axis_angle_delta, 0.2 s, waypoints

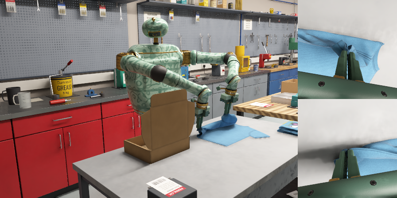R 403 45 57, -17 -1 -98, -12 99 1, 4. L 423 266 112, -20 1 -98, 5 100 0, 4. Base. Camera 1516 -1028 525, -82 54 -19, 55 83 -4

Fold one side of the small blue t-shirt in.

right position: -1.3 -0.2 0.1; rotation: -0.09 -1.00 -0.03 1.9; gripper: 0.5
left position: -2.4 -0.3 0.5; rotation: -0.03 -0.39 0.92 6.1; gripper: 0.7
base: 0.0 0.0 0.0
